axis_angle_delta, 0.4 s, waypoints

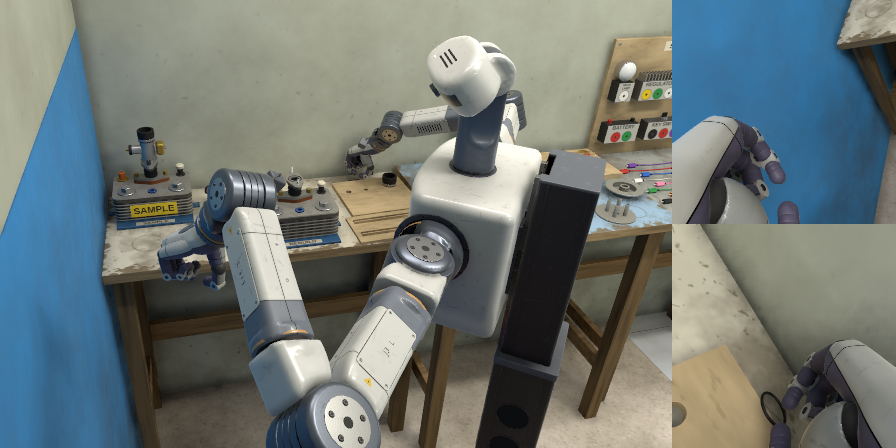R 498 -607 22, 1 0 -100, 94 -35 1, 5, tips 18 33 106, 18 61 108, 6 44 74, -10 40 66, -22 39 60. L 375 353 293, 0 0 -100, -100 9 0, 7, tips 18 -31 107, 18 -63 108, 6 -43 74, -10 -40 66, -21 -39 60. Base. Camera -123 975 879, 34 -78 -52, -91 -42 3

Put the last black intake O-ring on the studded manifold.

right position: 0.0 -0.1 -1.4; rotation: -0.49 -0.61 -0.62 0.1; gripper: 0.5; thumb: 0.0 0.0 0.0; index: 0.0 0.0 0.0; middle: 0.0 0.0 -0.1; ring: 0.0 0.0 0.0; little: 0.0 0.0 0.0
left position: 0.0 0.0 0.0; thumb: 0.0 0.0 0.0; index: 0.0 0.0 0.0; middle: 0.0 0.0 0.0; ring: 0.0 0.0 -0.1; little: 0.0 0.0 -0.1
base: 0.0 0.0 0.0
